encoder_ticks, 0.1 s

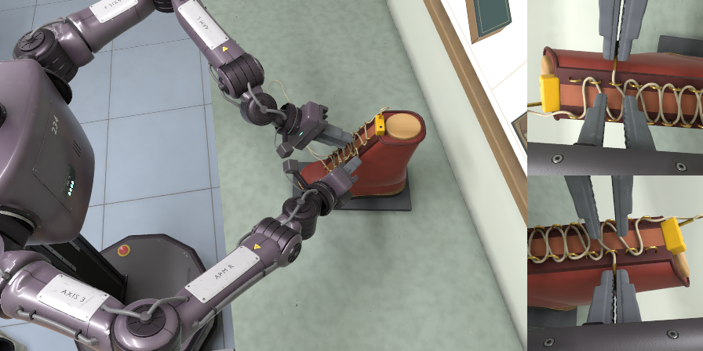R joints 93 28 -116 80 6 -1 30, 705 43 217, 61 73 -30, 48 -4 87, 2. L joints 97 39 -105 100 -33 -42 37, 689 101 226, 87 -11 -49, -49 4 -87, 16. Torso joints 714. Base. Camera 565 -500 1103, -5 51 -86, 100 -3 -8
3102,2371,730,2960,2121,2042,2391,2,3151,2492,851,3181,1669,1572,2473,16,714,0,0,2048

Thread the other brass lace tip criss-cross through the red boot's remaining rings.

3105,2388,729,2969,2122,2051,2386,0,3153,2506,848,3185,1690,1596,2456,16,714,0,0,2048
